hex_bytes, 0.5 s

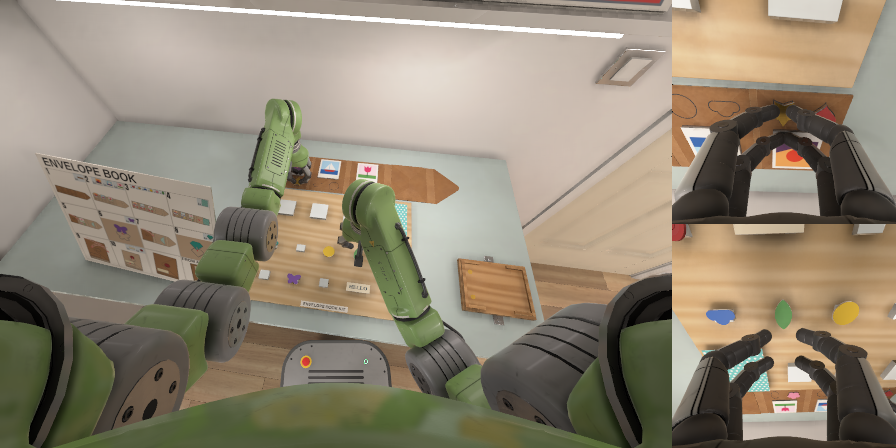R 63 626 310, 2 98 21, -99 -1 14, 26, tips 18 -21 146, 18 21 146, -18 21 147, -18 -21 147. L -126 668 565, 0 99 12, -100 -1 10, 6, tips 18 9 146, 18 -13 145, -18 -5 146, -18 7 146. Base. Head 0 60. Camera 688, 0 87 50, 100 0 0

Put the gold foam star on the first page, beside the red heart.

8997F78C77FC7FA80DCA48008008008008008008008008008008008007FC7FF805800800800FFF800800800800800800800800800800800800800800800800800
